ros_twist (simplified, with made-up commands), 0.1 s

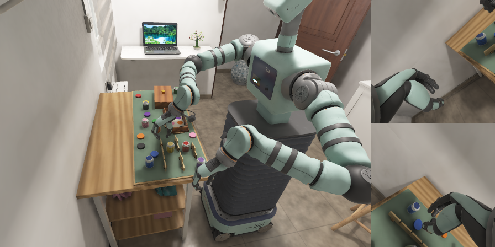R 543 99 147, 0 0 -100, 100 0 0, 21, tips 13 23 105, 20 56 105, 5 56 105. L 443 352 147, 0 0 -100, -98 -20 0, 21, tips 13 -23 105, 20 -56 106, 5 -56 105. Base. Camera 617 729 695, -20 -77 -60, -98 21 6

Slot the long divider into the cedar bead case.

right_twist: {linear: {x: -0.002, y: -0.015, z: -0.109}, angular: {x: 0.00, y: 0.00, z: 0.00}}
right_gripper: {position: 0.021}
right_thumb: {thumb_x: 0.000, thumb_y: 0.000, thumb_z: 0.000}
right_index: {index_x: 0.000, index_y: 0.000, index_z: 0.000}
right_middle: {middle_x: 0.000, middle_y: 0.000, middle_z: 0.000}
left_twist: {linear: {x: 0.000, y: 0.000, z: 0.000}, angular: {x: 0.00, y: 0.00, z: 0.00}}
left_gripper: {position: 0.021}
left_thumb: {thumb_x: 0.000, thumb_y: 0.000, thumb_z: 0.000}
left_index: {index_x: 0.000, index_y: 0.000, index_z: 0.000}
left_middle: {middle_x: 0.000, middle_y: 0.000, middle_z: 0.000}
cmd_vel: {linear: {x: 0.000, y: 0.000}, angular: {z: 0.00}}
